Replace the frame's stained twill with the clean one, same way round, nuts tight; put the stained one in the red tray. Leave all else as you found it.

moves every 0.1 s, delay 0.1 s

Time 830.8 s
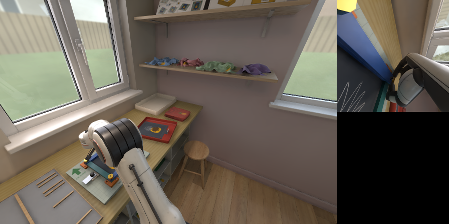C529 R409654429552570550431500572010t524543655i525587657m509563591r485560582l469559574e467555314

Rt500497500i500502500
Rt500494501i499506500m500500502r500500501l500500501
Rt499489501i498511499m500499507r500497504l500500504
Rm500500509r501496505l500499505
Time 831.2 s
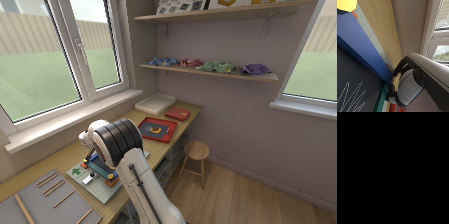C529 R409654429552570550431500572017t524539655i525592657m509563592r485560582l469559574e467555314

Rt500493501m500500509r500499508l501497507
Rt500499499m500500507r500500506l501498505
Rr500501505l501500502
Rt500501498r500500503l501500502
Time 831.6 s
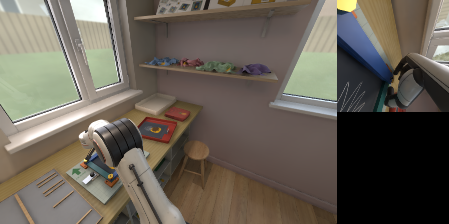C529 R409654429552570550431500572029t523531656i523600656m509562604r486557591l469556582e467555314

Rt500502499m500500501
Ri500500501r500500502
Rr500500501l500499502
hold
R501496500
R501493500500499500500
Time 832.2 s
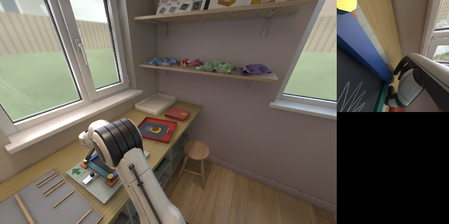C529 R409653429552570550431500572027t523533654i523600657m509562605r486557594l470555585e468555314

R501489500498498503500
R502487500494496506500
R502487500491494509500
R502489500489492510500
